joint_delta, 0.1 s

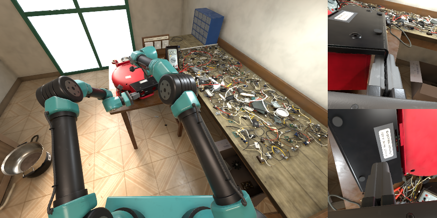R joints -27 72 41 -19 58 92, 835 107 188, 26 16 -95, 82 48 31, 0. L joints 15 61 77 91 67 34, 746 175 100, 50 -87 2, -87 -50 -1, 2. Camera 48 -1 739, 66 -1 -75, -1 -100 0

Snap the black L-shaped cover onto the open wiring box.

R502522485499467502500 L500503499496495506498
